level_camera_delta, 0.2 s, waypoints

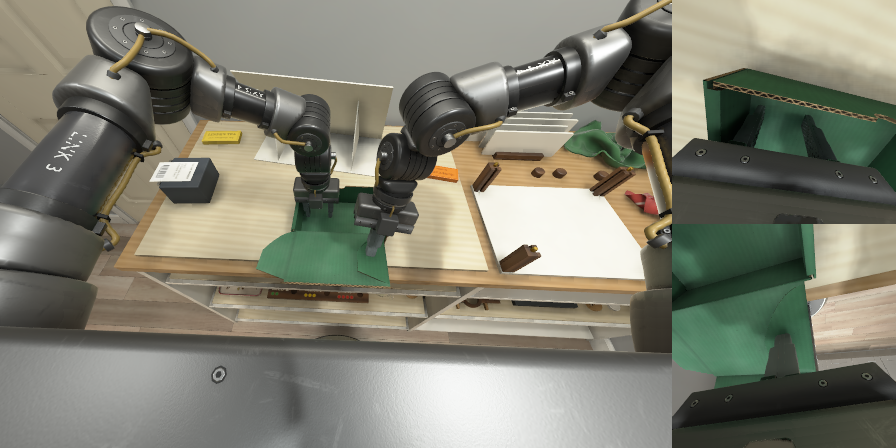R 76 458 229, -18 93 -33, 98 15 -9, 0. L -47 553 394, 0 100 0, 100 0 -4, 52. Base. Head 2 57. Camera 580, 0 84 54, 100 0 0

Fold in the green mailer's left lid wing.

R498519502504498496500 L502511501499500499501 B500500500 E499500
